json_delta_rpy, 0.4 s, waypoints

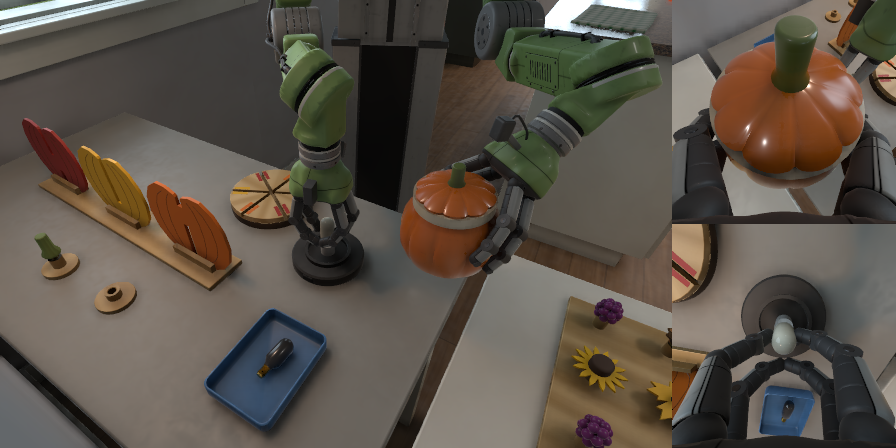R 441 -102 78, -1 1 -100, 25 97 1, 19, tips 18 -17 146, 18 18 146, -18 6 142, -18 -5 142. L 510 89 173, 29 -63 -72, -90 -43 0, 121, tips 19 69 148, 18 -68 147, -18 -67 147, -18 68 147. Base. Camera 923 -36 528, -75 -7 -66, -9 100 0

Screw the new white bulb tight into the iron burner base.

{"right": {"position": {"x": -8.5, "y": -11.6, "z": 0.4}, "rotation": {"roll": -0.4, "pitch": -0.1, "yaw": -51.4}, "grip": 0.04, "thumb": {"thumb_x": -0.1, "thumb_y": 17.3, "thumb_z": -7.6}, "index": {"index_x": 0.0, "index_y": -23.4, "index_z": -10.2}, "middle": {"middle_x": 0.0, "middle_y": -11.3, "middle_z": -6.2}, "ring": {"ring_x": 0.0, "ring_y": 11.8, "ring_z": -5.8}}, "left": {"position": {"x": -0.1, "y": 0.4, "z": 1.4}, "rotation": {"roll": -0.1, "pitch": -0.1, "yaw": 0.0}, "grip": 0.84, "thumb": {"thumb_x": -2.1, "thumb_y": -18.7, "thumb_z": 3.6}, "index": {"index_x": 4.0, "index_y": 47.9, "index_z": 1.9}, "middle": {"middle_x": 5.0, "middle_y": 36.0, "middle_z": 3.0}, "ring": {"ring_x": 2.0, "ring_y": -50.0, "ring_z": 1.0}}, "base": {"forward": -0.2, "left": -0.2, "turn_left": 0.0}}
